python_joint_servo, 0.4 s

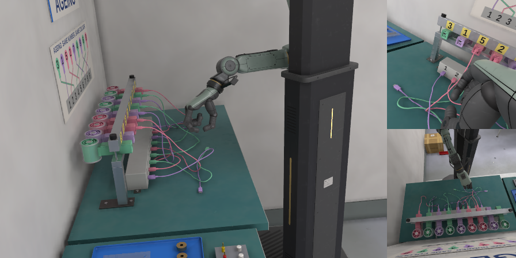R joints -73 -25 114 19 -49 -2, 98 355 128, -27 16 -95, 30 95 7, 4, tips 22 40 128, 24 73 131, 8 53 90, -13 49 80. Torso joints 841. Base. Camera -1086 1090 713, 80 -47 -38, -53 -84 -7
arm.servo_j([-1.267, -0.428, 1.995, 0.331, -0.850, -0.028])
arm.gripper.move(0.004)
arm.move_thumb(0.022, 0.040, 0.128)
arm.move_index(0.024, 0.073, 0.131)
arm.move_middle(0.008, 0.053, 0.090)
arm.move_ring(-0.013, 0.049, 0.080)
torso.move(0.841)
base.move(0.000, 0.000, 0.000)

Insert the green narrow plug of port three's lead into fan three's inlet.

arm.servo_j([-1.080, -0.371, 1.918, 0.638, -1.089, -0.585])
arm.gripper.move(0.003)
arm.move_thumb(0.023, 0.040, 0.128)
arm.move_middle(0.008, 0.052, 0.089)
arm.move_ring(-0.013, 0.049, 0.079)
